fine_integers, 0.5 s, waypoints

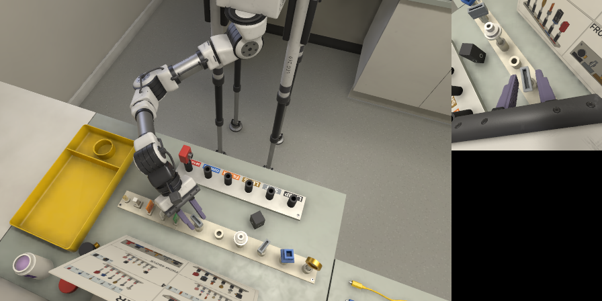R 832 65 82, 28 61 -74, 91 -42 0, 32. Base. Camera 1035 245 903, -47 -19 -86, -36 93 -1
83191,6492,8211,-22083,-14054,-8457,3155,0,0,0

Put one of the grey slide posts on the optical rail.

83350,7051,7571,-22083,-14053,-8467,0,-12,16,0
